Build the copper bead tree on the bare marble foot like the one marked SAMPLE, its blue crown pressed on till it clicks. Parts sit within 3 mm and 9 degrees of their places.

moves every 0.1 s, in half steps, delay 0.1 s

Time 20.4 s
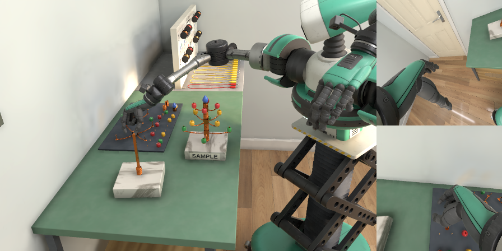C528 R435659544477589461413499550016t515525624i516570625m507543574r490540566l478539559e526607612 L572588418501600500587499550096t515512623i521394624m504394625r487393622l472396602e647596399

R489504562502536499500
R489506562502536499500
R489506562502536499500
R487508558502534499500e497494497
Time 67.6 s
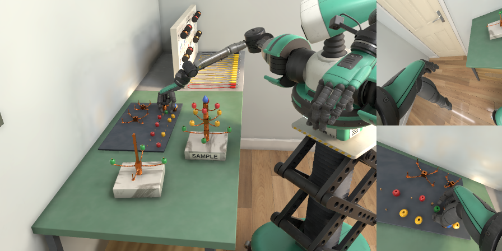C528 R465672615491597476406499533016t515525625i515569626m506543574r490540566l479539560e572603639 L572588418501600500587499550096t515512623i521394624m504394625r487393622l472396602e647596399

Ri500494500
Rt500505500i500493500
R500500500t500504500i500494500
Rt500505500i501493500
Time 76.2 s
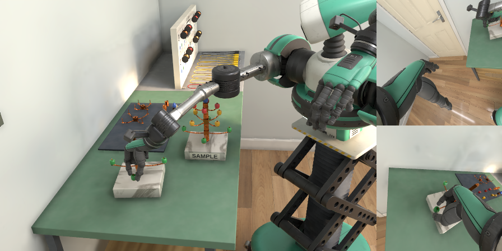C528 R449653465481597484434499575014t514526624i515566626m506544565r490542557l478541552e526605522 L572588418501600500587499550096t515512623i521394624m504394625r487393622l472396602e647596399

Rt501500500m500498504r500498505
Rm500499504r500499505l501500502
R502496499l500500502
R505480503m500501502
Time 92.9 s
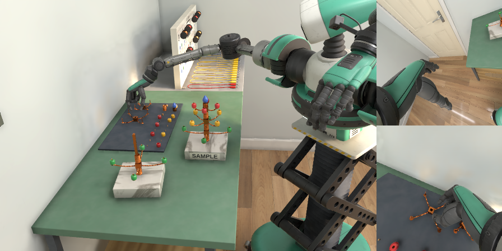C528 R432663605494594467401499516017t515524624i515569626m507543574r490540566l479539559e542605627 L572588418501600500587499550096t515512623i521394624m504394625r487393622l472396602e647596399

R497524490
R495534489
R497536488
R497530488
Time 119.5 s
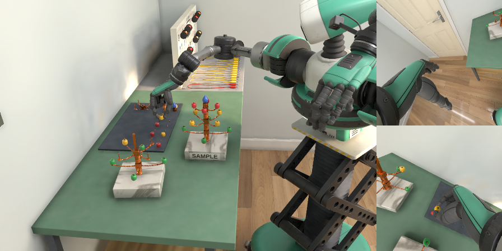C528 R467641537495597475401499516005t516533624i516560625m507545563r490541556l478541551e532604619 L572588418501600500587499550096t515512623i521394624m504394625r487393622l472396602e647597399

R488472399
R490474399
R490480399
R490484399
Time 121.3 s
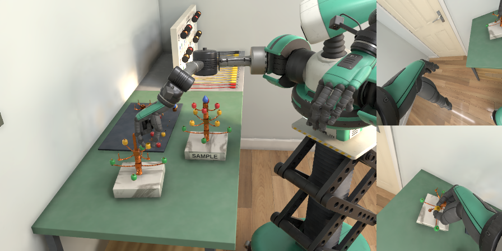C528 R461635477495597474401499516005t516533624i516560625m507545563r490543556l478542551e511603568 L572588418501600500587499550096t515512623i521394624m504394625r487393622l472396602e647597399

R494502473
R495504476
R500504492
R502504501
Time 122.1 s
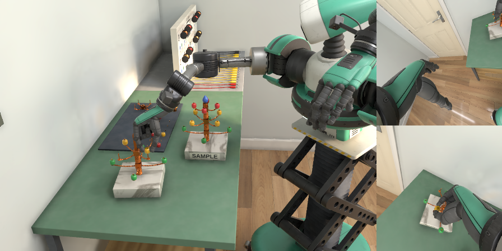C528 R460637474495597474401499516005t516533624i516560625m507545563r490543556l478542551e511603564 L572588418501600500587499550096t515512623i521394624m504394625r487393622l472396602e647596399

R500506500
R500506500
hold
hold
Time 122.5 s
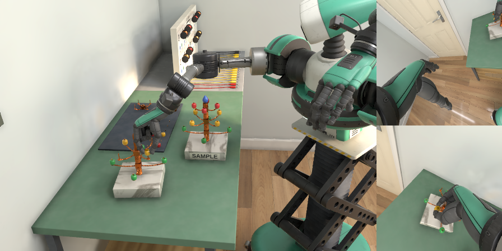C528 R460638473495597474401499516005t516533624i516560625m507545563r490543556l478542551e511604564 L572588418501600500587499550096t515512623i521394624m504394625r487393622l472396602e647596399

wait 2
R501506502
R501512502
R501512502
R501510502
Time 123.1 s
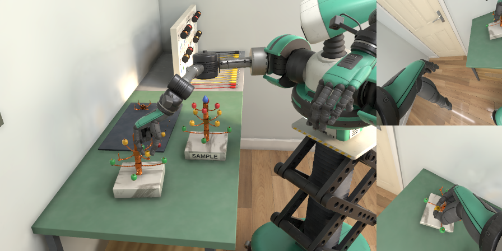C528 R460640474495597474401499516005t516533624i516560625m507545563r490543556l478542551e511604564 L572588418501600500587499550096t515512623i521394624m504394625r487393622l472396602e647596399

hold
hold
R502498499
hold
hold
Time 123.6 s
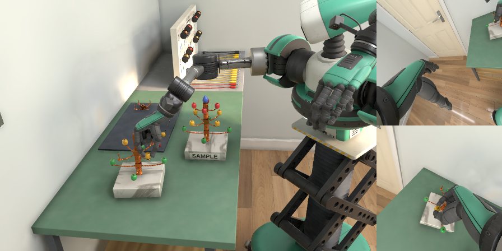C528 R460641474495597474401499516005t516533624i516560625m507545563r490543556l478542551e511605564 L572588418501600500587499550096t515512623i521394624m504394625r487393622l472396602e647596399

hold
R500500500t500505499i501495499
R500502500t500499500i500499500
Ri500501500
R501496502t500498500i500501500
R502478506t500498500i500502500
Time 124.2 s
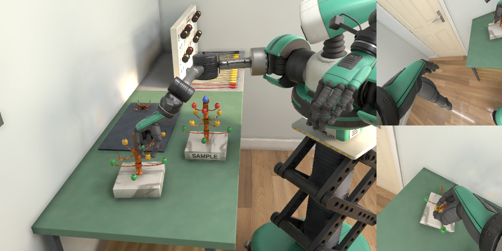C528 R460641474495597474401499516007t515531624i515561625m507545563r490543556l478542551e511605564 L572588418501600500587499550096t515512623i521394624m504394625r487393622l472396602e647596399

R501456512t500498500i500503500
R504436520500502500500t500496500i500504500m500500502r500499501l500499501
R505430532t500496500i500504500r500499502
R508456564500502500500i500503500m500498507r500498506l500499504
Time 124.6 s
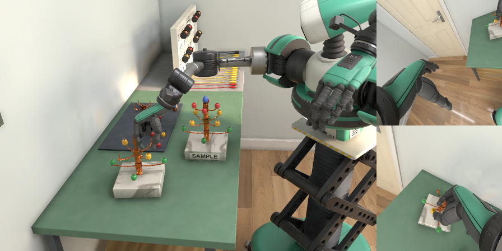C528 R460633476495597474401499516011t515529624i516565625m507545563r490543556l478541551e511602566 L572588418501600500587499550096t515512623i521394624m504394625r487393622l472396602e647597399

R511494595502504499500m499498508r500499504l501499504
R511516611t500499500i500502500m499499507l501499506
R511522611499504498500m499501505r500498503
R512524609m500500502r500498503l500499504e534506603
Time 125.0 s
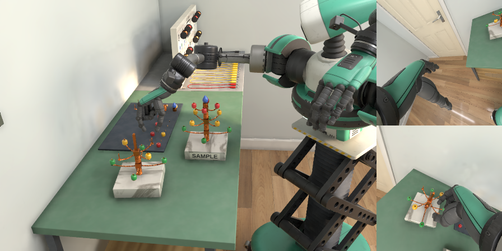C528 R462629494494597475402499519015t515526624i516568625m506543571r490541561l478540556e512601582 L572588418501600500587499550096t515512623i521394624m504394625r487393622l472396602e647597399

R514526608502504499500m500501502r500499503l500500502
R514524608r500500502
R512526609502502499500
R512524609499504498500r500501501
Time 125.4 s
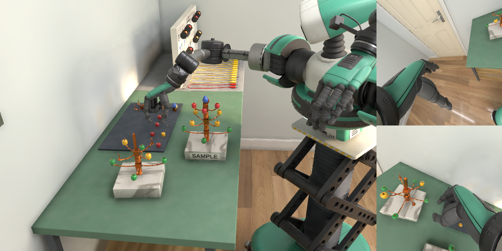C528 R465634518493597475402499521016t515526624i516569625m506543574r490539564l478539559e521603604 L572588418501600500587499550096t515512623i521394624m504394625r487393622l472396602e647597399

R512524609499504498500r500501501
R512522609
R512524607500504500500
R512524607
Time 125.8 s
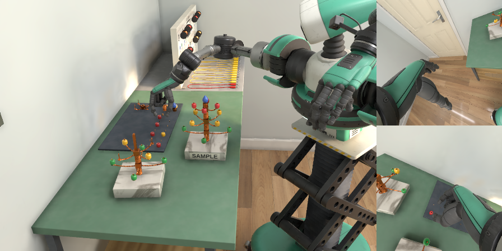C528 R467640542493597475403499523016t515526624i516569625m506544574r490540565l478539559e536604623 L572588418501600500587499550096t515512623i521394624m504394625r487393622l472396602e647597399

R514524608502504499500
R512522609
R512524607500504500500e585496534
R512524607e580498525
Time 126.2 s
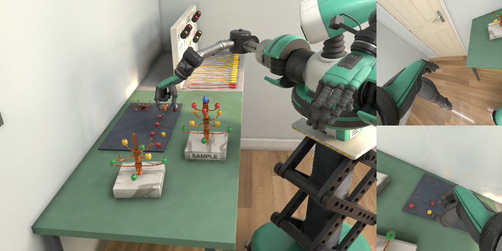C528 R470645565492597476403499526016t515525624i516569625m506544574r490540566l478539559e555602634 L572588418501600500587499550096t515512623i521394624m504394625r487393622l472396602e647597399

R512522609500504500500e579496521
R512524609e573494515
R512524607500504500500e567494510
R512526609e557496504
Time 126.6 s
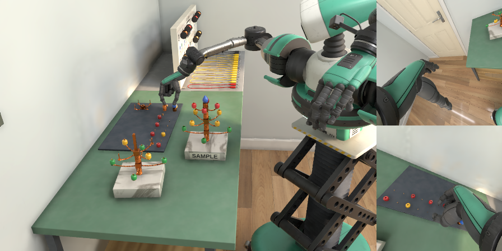C528 R472650589492597475404499528016t515525624i516569625m506544574r490540566l478539559e572601639 L572588418501600500587499550096t515512623i521394624m504394625r487393622l472396602e647596399

R512522607500504500500e551496502
R512522609e542498501
R514524606502504499500e535502500
R512522599e525504499
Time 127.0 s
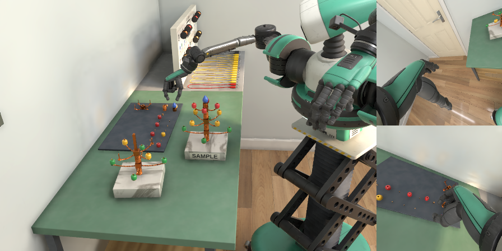C528 R475656612491597476405499531016t515525624i516569625m506544574r490540566l478539559e584600640 L572588418501600500587499550096t515512623i521394624m504394625r487393622l472396602e647596399

R510522585500504500500e516504499
R506522557e508506500
R502520530
R499514513
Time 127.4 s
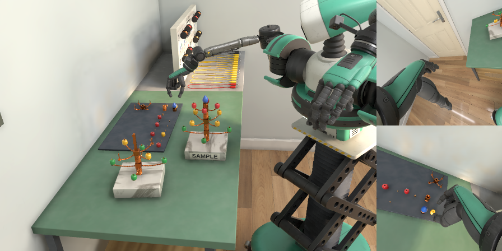C528 R477660629491597476406500533016t515525624i516569625m506544574r490540566l478539559e588601640 L572588418501600500587499550096t515512623i521394624m504394625r487393622l472396602e647596399

hold
hold
hold
hold
R499512496
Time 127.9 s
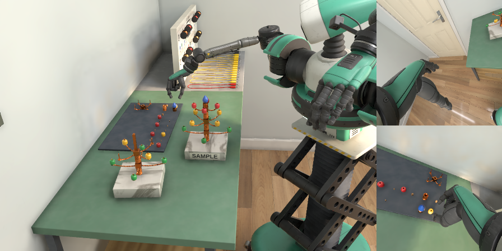C528 R477663632491597476406499533016t515525624i516569625m506544574r490540566l478539559e588602640 L572588418501600500587499550096t515512623i521394624m504394625r487393622l472396602e647596399

R498526494
R498534492
R497536490
R498530492
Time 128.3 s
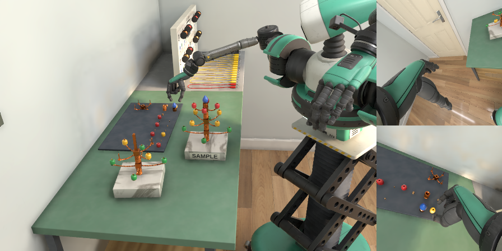C528 R476667631491597476406499533016t515525624i516569625m506544574r490540566l478539559e586602640 L572588418501600500587499550096t515512623i521394624m504394625r487393622l472396602e647596399

R498522494502498501500
R499512496
R499504498500500500500
hold
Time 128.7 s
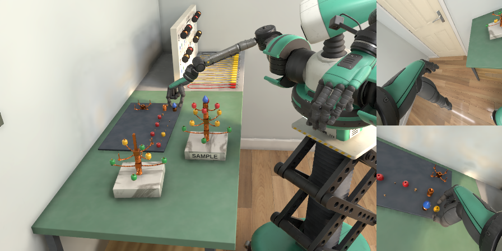C528 R476672629491597477405499532016t515525624i516569625m506544574r490540566l478539559e584602640 L572588418501600500587499550096t515512623i521394624m504394625r487393622l472396602e647596399

hold
Rt500501500i499498500
R500500500t500503500i499496500
hold
Rt500503501i500495500
Rt500503501i501495500
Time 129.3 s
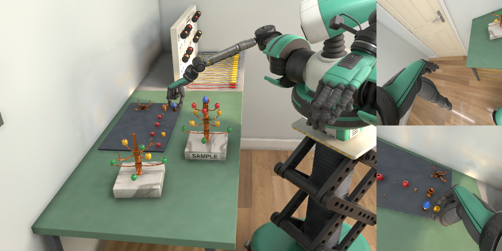C528 R476673629491597477405499532012t515528624i515567625m506544574r490540566l478539559e584602640 L572588418501600500587499550096t515512623i521394624m504394625r487393622l472396602e647596399

Rt500503500i501495500
Rt500505500i501495500
R500496500t500505500i500495500
R500478500t500501500i500499500e508504500
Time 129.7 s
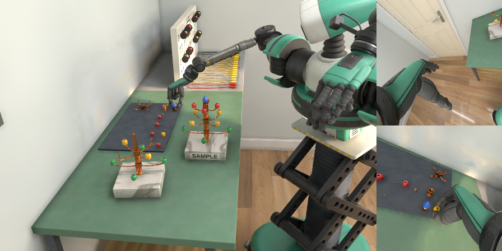C528 R476673629491597477405499532007t515531625i516561626m506544574r490540566l478539559e584602640 L572588418501600500587499550096t515512623i521394624m504394625r487393622l472396602e647596399

R500456500t500505498i500494498m500500499e515502500
R502432499t501509496i502490496m500500497r500500497l500500497e516496499
R500416492t501512496i502489496l501500497e510490499
R496426457m500500497r500500497e502490499
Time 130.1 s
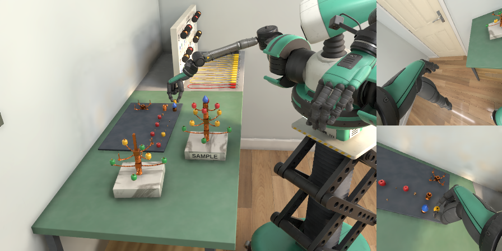C528 R476664629491597477405499533005t515532624i516559625m506544573r490540565l478540559e587602640 L572588418501600500587499550096t515512623i521394624m504394625r487393622l472396602e647596399

R492446421i501490497m500500497r500500497l501501498e485490500
R488466399m500500497l501500498e475492501
R488476393m500500497r500500497l500500498e460496499
R488482393m500500497r500500497l500500498e454500499
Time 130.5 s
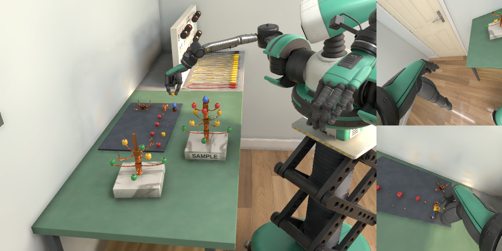C528 R474651615490597477405498533005t515532624i516559625m506544569r490540561l479540555e584600640 L572588418501600500587499550096t515512623i521394624m504394625r487393622l472396602e647596399

R488482391e445504497
R488480391m500500497r500501498l500501498
R489480391
R489482391m500500497r499501498l500501498
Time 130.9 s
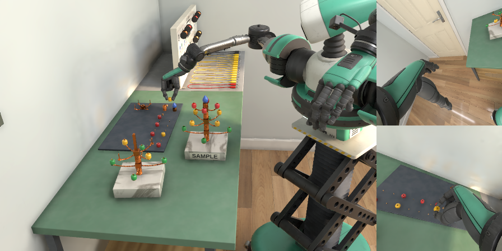C528 R472647591490597477405498533005t515532624i516559625m506544566r491540558l479540553e573600639 L572588418501600500587499550096t515512623i521394624m504394625r487393622l472396602e647596399

R488482391
R488482393
R488482393m500501499r500502499
R488482391
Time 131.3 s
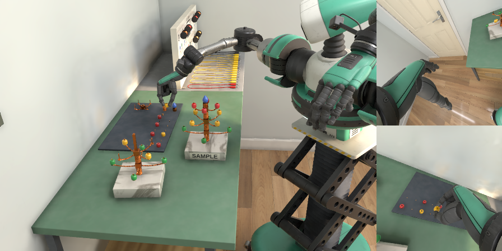C528 R470643568490597477405499533005t515532624i516559625m506544564r490541556l478541551e555601634 L572588418501600500587499550096t515512623i521394624m504394625r487393622l472396602e647596399

R488480391
R489480391
R490482393
R488480393e423502420
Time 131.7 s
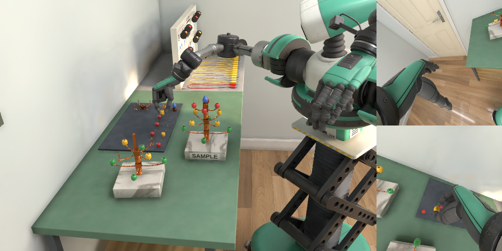C528 R467639544491597477405499533005t515532624i516559625m506545563r490543556l478541551e536604622 L572588418501600500587499550096t515512623i521394624m504394625r487393622l472396602e647596399

R488480393
R489480391
R490484393
R490484401
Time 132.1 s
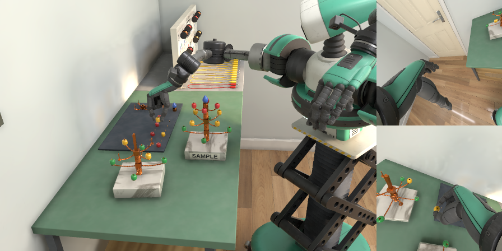C528 R465635520491597477405499533005t515532624i516559625m506545563r490543556l478541551e520605603 L572588418501600500587499550096t515512623i521394624m504394625r487393622l472396602e647596399

R492490415
R494502441
R497512468
R499510488
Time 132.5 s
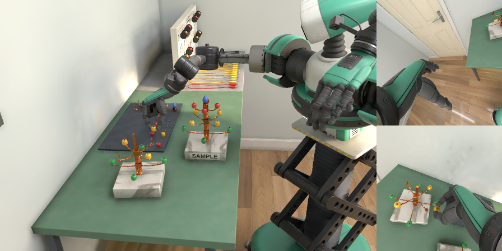C528 R463633502491597477405499533005t515532624i516559625m506545563r490543556l478541551e513604586 L572588418501600500587499550096t515512623i521394624m504394625r487393622l472396602e647596399

hold
hold
hold
hold
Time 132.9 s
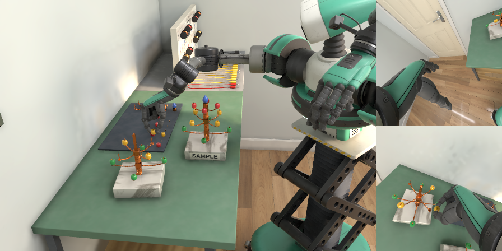C528 R463635500490597476405499533005t515532624i516559625m506545563r490543556l478541551e513605585 L572588418501600500587499550096t515512623i521394624m504394625r487393622l472396602e647596399

R494500487
R489502476
R490504480
R496504493
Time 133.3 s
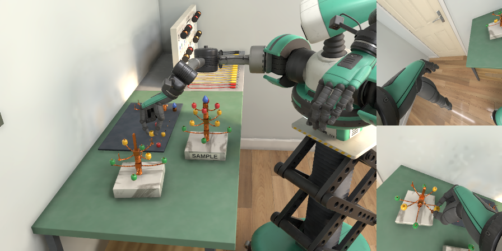C528 R461635497490597476405499532005t515532624i516559625m506545563r490543556l478541551e512605582 L572588418501600500587499550096t515512623i521394624m504394625r487393622l472396602e647596399

R500504500
R502506501
R501508502
R500508500
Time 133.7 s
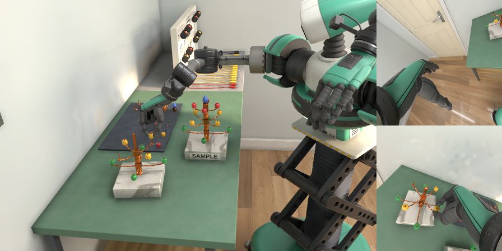C528 R461636497490597476405499532005t515532624i516559625m506545563r490543556l478541551e512605581 L572588418501600500587499550096t515512623i521394624m504394625r487393622l472396602e647596399

R500506500
R500506500
R501504502
R501502502
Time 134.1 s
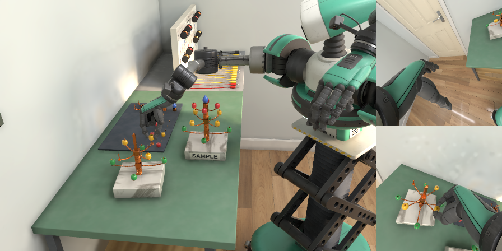C528 R461638497490597476405499532005t515532624i516559625m506545563r490543556l478541551e512606581 L572588418501600500587499550096t515512623i521394624m504394625r487393622l472396602e647596399

R500500500
hold
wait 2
R500506500
R502512499
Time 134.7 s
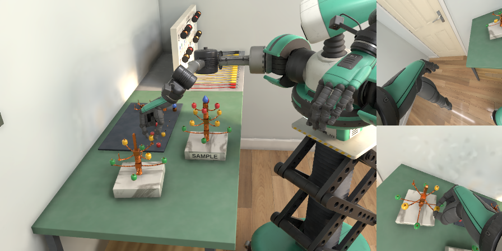C528 R461638497490597476405498532005t515532624i516559625m506545563r490543556l478541551e512606582 L572588418501600500587499550096t515512623i521394624m504394625r487393622l472396602e647596399

R502514499
R500510500
hold
hold
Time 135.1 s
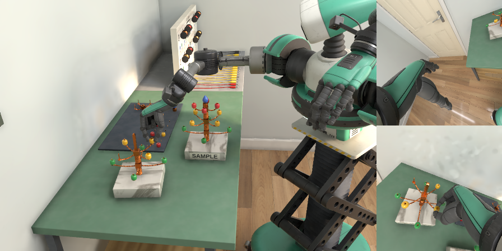C528 R461641497490597476405498532005t515532624i516559625m506545563r490543556l478541551e512607582 L572588418501600500587499550096t515512623i521394624m504394625r487393622l472396602e647596399

hold
R502500499t501506499i501494499
R500502500t500501500i500499500
Rt500499500i500501500
R501498502t500498500i500501500
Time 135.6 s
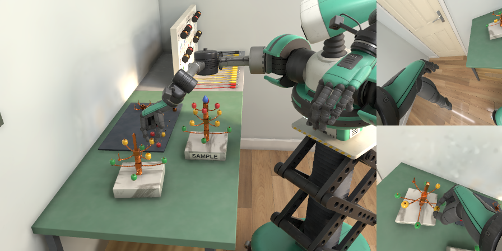C528 R461641497490597476405498532007t515531624i516560626m506545563r490543556l478541551e512607582 L572588418501600500587499550096t515512623i521394624m504394625r487393622l472396602e647596399

R504482505t500498499i500502499
R504466513t500497500i499503500
R504470536500494500500t500494500i499507500m500498503r500500503l500500502
R505486561499488498500t500496500m500499504r500499504l500499503
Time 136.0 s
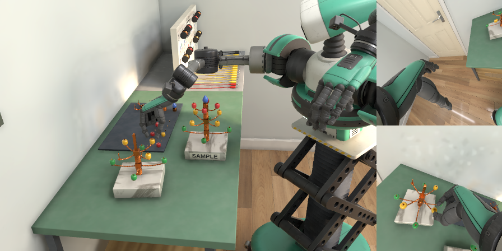C528 R462637499490597476405498532011t515528624i515563625m506545563r490543556l478541551e512606583 L572588418501600500587499550096t515512623i521394624m504394625r487393622l472396602e647596399

R505508582499484498500m500499507r500498507l501498506
R504526593500480500500
R504536595500478500500m500500503r500500504l500500503
R504538593500478500500m500500502r500500502l500500502
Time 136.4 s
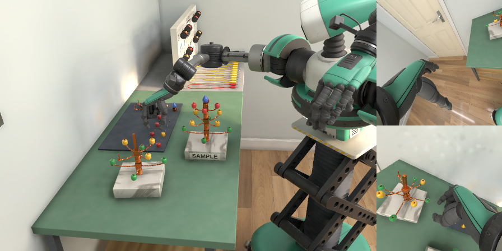C528 R462640517494597475402499519016t515525624i515569626m506544570r490541563l479539557e519606600 L572588418501600500587499550096t515512623i521394624m504394625r487393622l472396602e647596399

R504538593500480500500m500500502r500500502l500500502
R502536593499480498500m500500502
R502536593498478499500m500500502r500499501
R504538593498478501500m500500502r500499501
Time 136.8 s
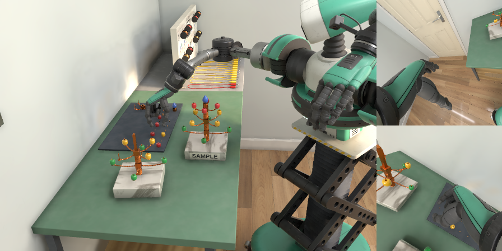C528 R463648537498597475400499503016t515525624i515569626m507543572r490541565l478539559e532606619 L572588418501600500587499550096t515512623i521394624m504394625r487393622l472396602e647596399

R504538593500480500500m500500502
R503536589500480500500
R502534580500480500500
R501532568500484500500e537496521
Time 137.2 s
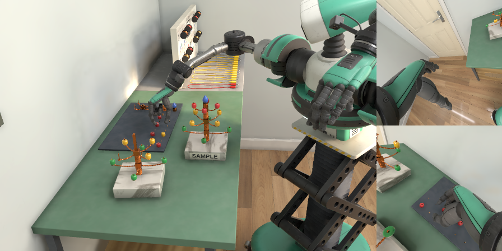C528 R464657556502597474401499488016t515525624i515569626m507543574r490540566l479539559e547603630 L572588418501600500587499550096t515512623i521394624m504394625r487393622l472396602e647596399

R500528544500490500500
R502522520
R502514508
hold
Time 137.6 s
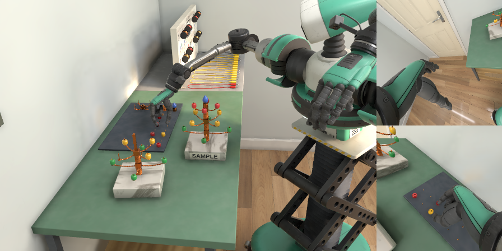C528 R464662564504597474402499481016t515525624i515569626m507543574r490540566l479539559e552602633 L572588418501600500587499550096t515512623i521394624m504394625r487393622l472396602e647596399

hold
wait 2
R501514496
R502528491
R502536491500498500500
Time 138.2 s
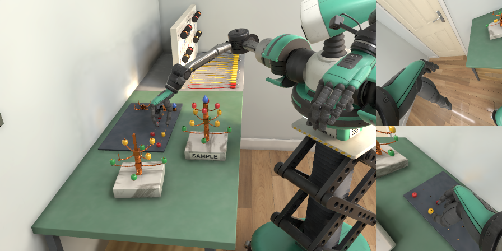C528 R464664564504597475402499481016t515525624i515569626m507543574r490540566l479539559e552602633 L572588418501600500587499550096t515512623i521394624m504394625r487393622l472396602e647596399

R500536492
R500530492
R500522494
R501510498
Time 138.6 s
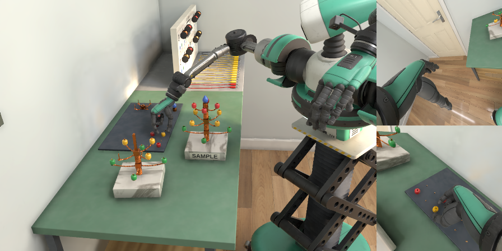C528 R464671563504597475402499480016t515525624i515569626m507543574r490540566l479539559e550603632 L572588418501600500587499550096t515512623i521394624m504394625r487393622l472396602e647596399

hold
hold
R500500500
Rt500501501i500496500
Rt500503501i500494500
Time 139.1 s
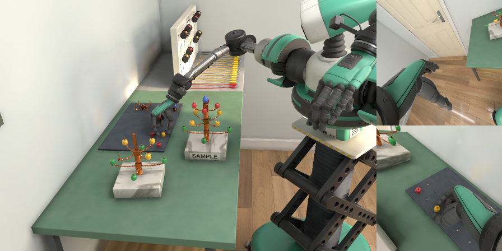C528 R464673562504597475402499480016t515525624i515569626m507543574r490540566l479539559e549603631 L572588418501600500587499550096t515512623i521394624m504394625r487393622l472396602e647596399

R500502500t500504501i500493500
Rt500506500i501493500
Rt500506500i501493500
Rt500507500i501493500
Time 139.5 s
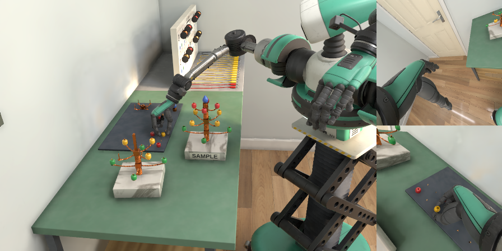C528 R464673562504597475402499481009t515529625i515562626m507543574r490540566l479539559e549603631 L572588418501600500587499550096t515512623i521394624m504394625r487393622l472396602e647596399

Rt500502499i500496499
Rt501507498i501493497m500500499r500500499
R500498500t501511496i502489495m500500497r500500497l500500497
R502480499t501513496i502487495l501500497
